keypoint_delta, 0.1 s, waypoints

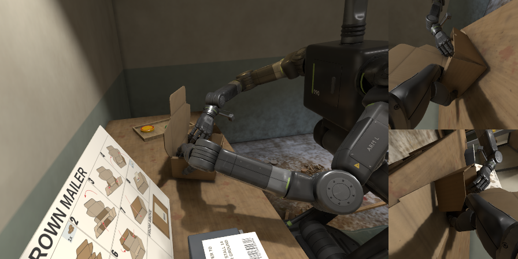R -18 457 908, -58 81 -8, 6 -6 -100, 0, tips 19 46 122, 20 57 126, 5 53 125, -12 48 122, -26 49 108. L -54 436 692, -49 81 31, -18 26 -95, 17, tips 13 -37 122, 21 -69 125, 4 -69 126, -13 -69 123, -28 -69 110. Base. Camera 1277, -2 39 92, 100 6 0

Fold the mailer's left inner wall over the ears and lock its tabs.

R499512501504502502504503502t501528484i500478490m499491496r501496498l499500500 L504503501488489505483497481t501500500i500499500m501500500r500501500l500501500 B500500500
